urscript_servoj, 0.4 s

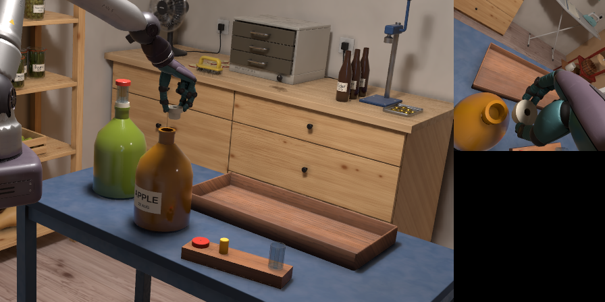R joints -54 44 -45 87 34 26 0, 631 223 1142, 0 0 -100, 100 2 0, 35, tips 15 21 125, 24 70 126, 6 71 125, -10 43 56, -22 42 51. Torso joints 843. Camera -356 -1264 1589, 59 75 -30, 80 -60 8
servoj([-0.9384, 0.7723, -0.7890, 1.5194, 0.5977, 0.4539, -0.0083])
rq_move(162)
set_thumb([0.015, 0.021, 0.125])
set_index([0.024, 0.070, 0.126])
set_middle([0.006, 0.071, 0.125])
set_ring([-0.010, 0.043, 0.056])
set_little([-0.022, 0.042, 0.051])
set_torso([0.843])

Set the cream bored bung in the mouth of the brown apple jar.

servoj([-0.9753, 0.7907, -0.8162, 1.5091, 0.5895, 0.4661, 0.0427])
rq_move(202)
set_thumb([0.016, 0.033, 0.122])
set_index([0.023, 0.064, 0.124])
set_middle([0.006, 0.065, 0.123])
set_ring([-0.010, 0.042, 0.056])
set_little([-0.021, 0.041, 0.052])
